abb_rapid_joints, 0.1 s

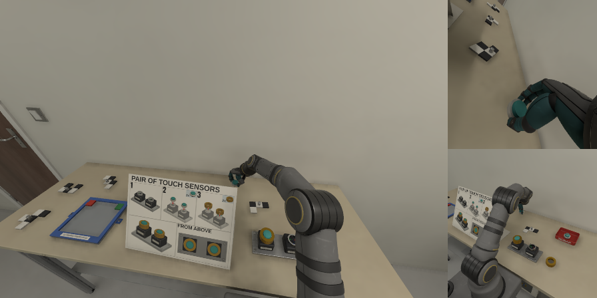R joints 1 39 18 79 19 34 -50, 593 186 81, 1 0 -100, 67 74 1, 34, tips 13 15 104, 18 62 105, 4 61 105. Torso joints 518. Base. Camera 28 171 660, 83 11 -55, 13 -99 0
MoveAbsJ [0.5,38.7,18.0,78.9,18.6,34.2,-49.9], vmax, fine, tool0;
g_MoveTo 34.1;
Set_thumb [13.1,14.6,104.3];
Set_index [18.1,61.6,105.2];
Set_middle [3.6,61.0,105.2];
Set_torso [518.0];
Set_base [0.0,0.0,0.0];

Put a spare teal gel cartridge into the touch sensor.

MoveAbsJ [10.8,28.8,21.9,92.8,23.7,33.0,-57.1], vmax, fine, tool0;
g_MoveTo 19.4;
Set_thumb [14.1,31.0,101.3];
Set_index [17.3,52.3,103.3];
Set_middle [3.7,54.6,103.3];
Set_base [0.0,0.1,0.0];
